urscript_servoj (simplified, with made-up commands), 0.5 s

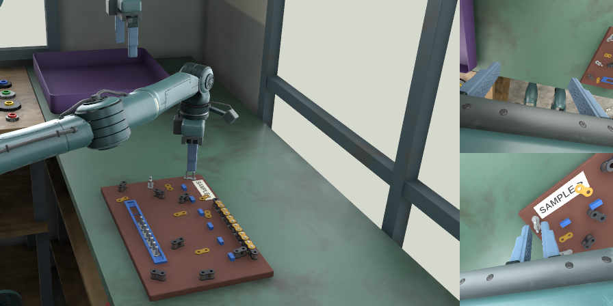R joints 103 4 -105 46 -71 90 -116, 596 -56 55, 0 -1 -100, -40 -91 1, 17. L joints 140 23 -127 64 -45 100 -150, 507 202 267, 0 0 -100, 0 -100 0, 110. Torso joints 265. Base. Camera 127 -1281 727, 38 82 -44, 92 -39 7
right: servoj([1.8059, 0.0724, -1.8318, 0.7968, -1.2365, 1.5712, -2.0328])
right: rq_move(216)
left: servoj([2.4462, 0.3990, -2.2173, 1.1139, -0.7801, 1.7505, -2.6216])
left: rq_move(0)
set_torso([0.265])
set_base([0.000, 0.000, 0.0000])

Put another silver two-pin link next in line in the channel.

right: servoj([1.7926, 0.0918, -1.8375, 0.8494, -1.2475, 1.5400, -2.0026])
